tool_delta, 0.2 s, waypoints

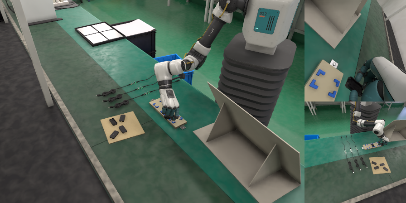R 73 759 854, -17 98 -13, 45 -4 -89, 10, tips 17 30 106, 18 65 107, 6 44 67, -10 41 60, -22 40 54. Base. Camera 810, 0 61 79, 100 1 0

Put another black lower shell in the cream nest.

R543507504498502490490t500504499i501496498m500501499r500501498l500500500 B500500500
